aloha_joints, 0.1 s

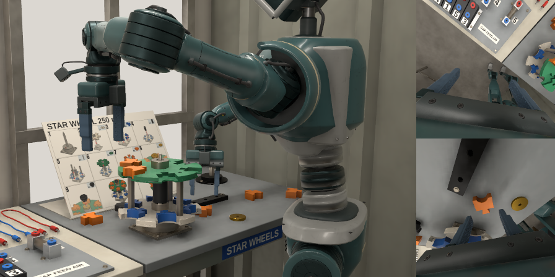R joints 71 62 -97 113 -93 62 118, 361 -217 69, -10 28 -96, -94 -34 0, 59. L joints 133 66 -122 118 -72 90 -133, 378 300 311, 0 0 -100, 1 -100 0, 110. Torso joints 491. Base. Camera -240 1282 527, 36 -91 -18, -93 -37 1
[2.327, 1.153, -2.137, 2.057, -1.254, 1.569, -2.314, 1.00, 1.234, 1.081, -1.700, 1.969, -1.619, 1.090, 2.063, 0.53, 0.491, 0.000, 0.000, 0.000]

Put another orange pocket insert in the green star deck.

[2.327, 1.152, -2.137, 2.057, -1.254, 1.569, -2.314, 1.00, 1.225, 1.075, -1.703, 1.955, -1.623, 1.082, 2.056, 0.53, 0.491, 0.000, 0.000, 0.000]
